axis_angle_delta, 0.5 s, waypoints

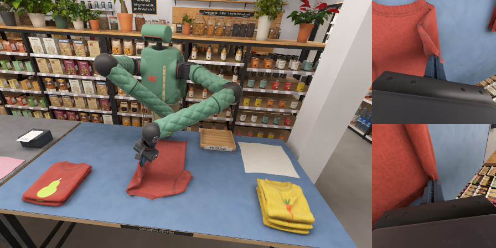R 518 55 29, -1 -71 -71, -1 -71 71, 4. L 857 76 105, -11 -31 -94, -40 -86 33, 2. Base. Camera 1505 323 711, -87 -5 -49, -9 100 5

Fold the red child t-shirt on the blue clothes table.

right position: 0.0 0.0 0.0; rotation: 1.00 0.03 0.00 0.9; gripper: 0.6
left position: 0.0 -7.0 3.5; rotation: 0.68 -0.12 0.73 15.2; gripper: 0.0
base: 0.0 0.0 0.0
